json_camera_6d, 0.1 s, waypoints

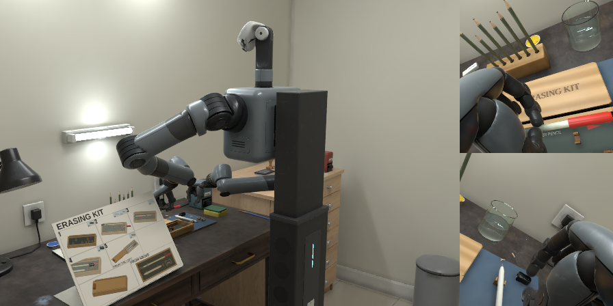R -164 215 2024, -29 89 34, -65 -44 61, 4, tips 17 32 122, 25 62 123, 6 44 72, -13 40 64. L -267 244 1884, 17 95 24, 94 -8 -33, 0, tips 17 -37 108, 24 -52 110, 6 -45 63, -14 -43 56. Base. Camera 696, 0 -98 -19
{"right": {"position": [-0.164, 0.215, 2.024], "rotation": [-0.703, 0.049, -0.710, -0.652, -0.445, 0.615], "gripper": 0.004, "thumb": [0.017, 0.032, 0.122], "index": [0.025, 0.062, 0.123], "middle": [0.006, 0.044, 0.072], "ring": [-0.013, 0.040, 0.064]}, "left": {"position": [-0.267, 0.244, 1.884], "rotation": [0.299, -0.286, 0.910, 0.939, -0.079, -0.334], "gripper": 0.000, "thumb": [0.017, -0.037, 0.108], "index": [0.024, -0.052, 0.110], "middle": [0.006, -0.045, 0.063], "ring": [-0.014, -0.043, 0.056]}, "base": [0.000, 0.000, 0.000]}

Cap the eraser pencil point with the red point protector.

{"right": {"position": [-0.173, 0.222, 2.034], "rotation": [-0.592, 0.130, -0.796, -0.792, -0.280, 0.543], "gripper": 0.013, "thumb": [0.017, 0.026, 0.124], "index": [0.025, 0.067, 0.125], "middle": [0.006, 0.044, 0.075], "ring": [-0.013, 0.040, 0.067]}, "left": {"position": [-0.267, 0.244, 1.884], "rotation": [0.303, -0.292, 0.907, 0.937, -0.083, -0.340], "gripper": 0.000, "thumb": [0.024, -0.059, 0.096], "index": [0.023, -0.027, 0.084], "middle": [0.006, -0.045, 0.063], "ring": [-0.013, -0.042, 0.057]}, "base": [0.000, 0.000, 0.001]}
